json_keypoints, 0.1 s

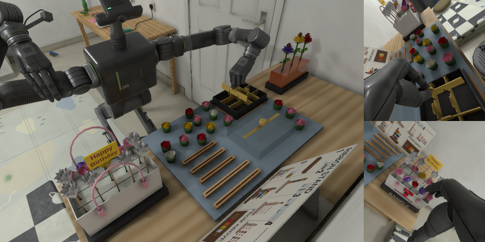R 295 -323 355, 0 0 -100, 99 11 0, 96, tips 15 -12 123, 21 106 124, 4 106 125, -13 107 122, -28 104 102. L 440 345 129, 1 -8 -100, -13 99 -8, 0, tips 15 -38 124, 17 -51 126, 6 -44 66, -10 -41 59, -21 -40 53. Base. Camera 1013 -340 723, -61 41 -67, 60 80 -6
{"right": {"points": [295.2, -322.9, 474.7, 237.8, -329.3, 354.6, 353.1, -317.1, 354.8], "thumb": [15.0, -12.1, 123.0], "index": [21.1, 105.7, 124.2], "middle": [4.0, 106.4, 125.3], "ring": [-12.5, 106.7, 121.6], "little": [-28.1, 104.4, 102.2]}, "left": {"points": [439.3, 354.5, 248.2, 438.7, 355.0, 127.8, 441.4, 335.2, 129.3], "thumb": [15.2, -38.4, 124.3], "index": [16.6, -51.4, 125.6], "middle": [6.4, -43.8, 66.2], "ring": [-9.7, -41.2, 58.9], "little": [-21.4, -40.2, 53.2]}, "base": [0.0, 0.0, 0.000]}

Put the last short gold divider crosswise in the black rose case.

{"right": {"points": [295.3, -323.1, 474.6, 237.8, -329.5, 354.6, 353.2, -317.2, 354.7], "thumb": [14.9, -12.0, 123.1], "index": [21.1, 105.6, 124.3], "ring": [-12.6, 106.7, 121.6]}, "left": {"points": [438.0, 356.0, 242.2, 436.7, 357.0, 121.8, 439.3, 337.2, 123.3], "thumb": [16.0, -45.9, 122.0], "index": [18.3, -44.0, 123.0], "middle": [6.4, -43.9, 66.1], "ring": [-9.8, -41.3, 58.8], "little": [-21.1, -40.2, 53.1]}}
